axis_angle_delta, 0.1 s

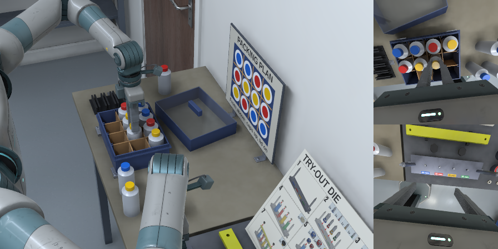R 417 -315 216, 0 0 -100, 0 -100 0, 128. L 470 276 113, 1 0 -100, 5 -100 0, 25. Base. Camera 210 -1056 1228, 24 73 -64, 95 -30 1

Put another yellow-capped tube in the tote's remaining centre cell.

right position: 0.0 0.0 0.0
left position: 0.0 0.0 -0.1; rotation: 0.45 0.87 -0.19 0.1; gripper: 4.2
base: 0.0 0.0 0.0
